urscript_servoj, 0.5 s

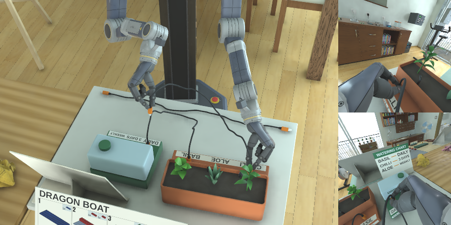R joints -1 27 -33 92 -27 -78 108, 603 -73 964, 62 37 -69, 51 -86 0, 0, tips 13 37 124, 16 56 126, 7 44 67, -10 42 60, -21 40 54. L joints 0 40 8 43 -25 -26 85, 754 259 839, 65 -36 -67, -49 -87 -1, 0, tips 21 -36 126, 18 -52 126, 7 -44 66, -10 -42 58, -21 -41 53. Torso joints 606. Base. Camera 1593 76 2045, -66 -6 -75, -4 100 -5
servoj([-0.0136, 0.4781, -0.5693, 1.6124, -0.4716, -1.3546, 1.8826]) # right
rq_move(255) # right
set_thumb([0.013, 0.037, 0.124]) # right
set_index([0.016, 0.056, 0.126]) # right
set_middle([0.007, 0.044, 0.067]) # right
set_ring([-0.010, 0.042, 0.060]) # right
set_little([-0.021, 0.040, 0.054]) # right
servoj([0.0082, 0.6982, 0.1322, 0.7460, -0.4447, -0.4614, 1.4879]) # left
rq_move(255) # left
set_thumb([0.021, -0.036, 0.126]) # left
set_index([0.018, -0.052, 0.126]) # left
set_middle([0.007, -0.044, 0.066]) # left
set_ring([-0.010, -0.042, 0.058]) # left
set_little([-0.021, -0.041, 0.053]) # left
set_torso([0.606])
set_base([0.000, 0.000, 0.0000])

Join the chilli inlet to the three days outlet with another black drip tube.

servoj([-0.0152, 0.4838, -0.5681, 1.6085, -0.4682, -1.3569, 1.8818]) # right
set_thumb([0.015, 0.043, 0.123]) # right
set_index([0.016, 0.051, 0.124]) # right
set_little([-0.021, 0.041, 0.053]) # right
servoj([0.0059, 0.7088, 0.1311, 0.7330, -0.4371, -0.4966, 1.4707]) # left
set_thumb([0.016, -0.048, 0.122]) # left
set_index([0.019, -0.039, 0.121]) # left
set_middle([0.007, -0.044, 0.065]) # left
set_little([-0.022, -0.041, 0.052]) # left
set_torso([0.605])
set_base([0.000, 0.000, -0.0003])
